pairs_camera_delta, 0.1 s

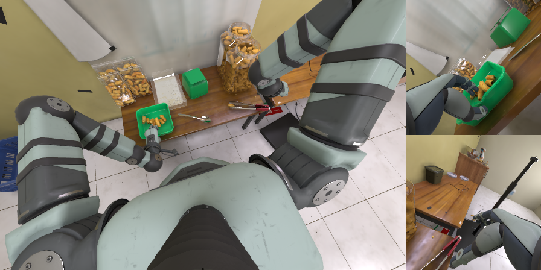R 300 -192 598, 0 -5 100, 99 -12 0, 81, tips 13 -10 103, 18 89 104, 3 90 105, -11 90 102. L -225 -5 667, -14 -7 99, 28 95 11, 34, tips 13 -16 104, 20 -62 105, 5 -63 105, -8 -34 55. Camera 671, 0 -36 -93

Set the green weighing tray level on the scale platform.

R: position x=+0 y=+0 z=+0 rotation rx=+0.0 ry=+0.1 rz=+0.0 | L: position x=-2 y=+7 z=+19 rotation rx=-0.1 ry=+0.0 rz=+0.0 grip=-4 thumb thumb_x=+0 thumb_y=-1 thumb_z=+0 index index_x=+0 index_y=+0 index_z=+1 middle middle_x=+0 middle_y=+1 middle_z=+0 ring ring_x=+0 ring_y=+0 ring_z=+1
